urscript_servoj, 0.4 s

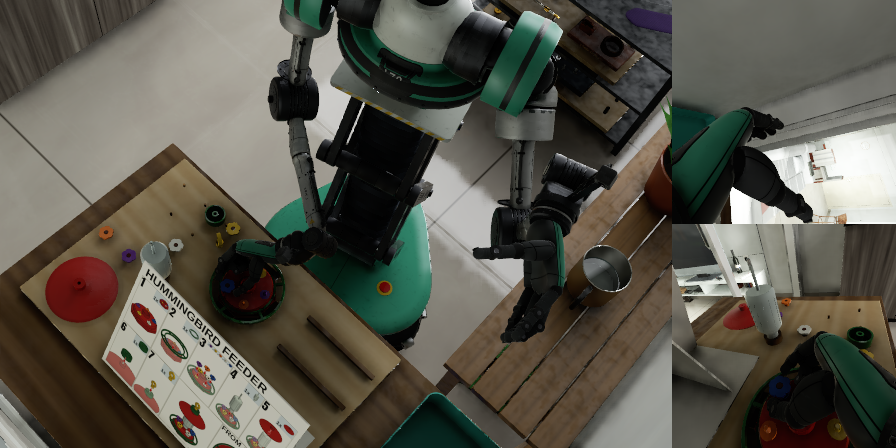R joints 18 -1 -41 76 -47 -98 156, 499 -127 74, 71 -17 -68, -23 -97 1, 21, tips 15 21 124, 15 72 126, 6 43 73, -10 41 63, -22 40 58. L joints 51 23 12 121 24 -88 110, 530 322 673, 83 -55 10, -55 -78 31, 96, tips 15 12 123, 21 -106 124, 4 -106 125, -13 -107 122, -28 -104 102. Torso joints 376. Base. Camera 1011 224 1628, -43 -13 -89, -47 88 10
servoj([0.3066, -0.0232, -0.7107, 1.3307, -0.8250, -1.7027, 2.7148]) # right
rq_move(198) # right
set_thumb([0.015, 0.021, 0.124]) # right
set_index([0.015, 0.072, 0.126]) # right
set_middle([0.006, 0.043, 0.073]) # right
set_ring([-0.010, 0.041, 0.063]) # right
set_little([-0.022, 0.040, 0.058]) # right
servoj([0.8846, 0.4018, 0.2106, 2.1033, 0.4184, -1.5340, 1.9216]) # left
rq_move(0) # left
set_thumb([0.015, 0.012, 0.123]) # left
set_index([0.021, -0.106, 0.124]) # left
set_middle([0.004, -0.106, 0.125]) # left
set_ring([-0.013, -0.107, 0.122]) # left
set_little([-0.028, -0.104, 0.102]) # left
set_torso([0.376])
set_base([0.000, 0.000, 0.0000])

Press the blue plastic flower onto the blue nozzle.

servoj([0.2764, -0.0066, -0.7186, 1.4193, -0.7977, -1.6408, 2.6945]) # right
rq_move(199) # right
set_thumb([0.015, 0.022, 0.124]) # right
set_index([0.015, 0.072, 0.125]) # right
set_middle([0.006, 0.043, 0.075]) # right
set_ring([-0.010, 0.041, 0.065]) # right
set_little([-0.021, 0.040, 0.059]) # right
servoj([0.8842, 0.4019, 0.2113, 2.1023, 0.4189, -1.5332, 1.9210]) # left
